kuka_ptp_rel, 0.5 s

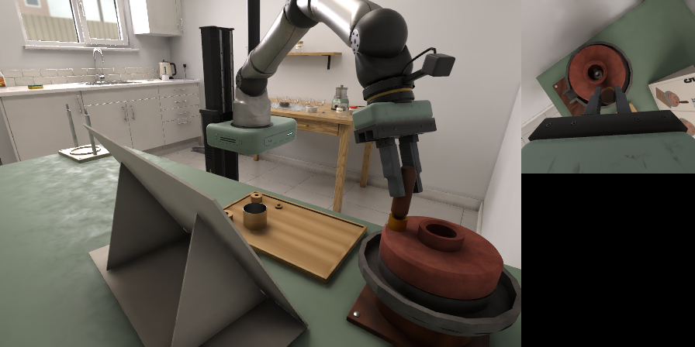R joints 25 54 -21 59 26 45 -19, 672 -435 202, 36 -22 -91, -50 -87 1, 24. Torso joints 533. Base. Camera 737 -872 374, -56 75 -36, 80 60 0

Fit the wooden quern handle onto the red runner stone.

PTP_REL {A1 0.09, A2 0.00, A3 0.26, A4 0.54, A5 0.20, A6 -0.78, A7 -0.29}
GRIP(45.6)
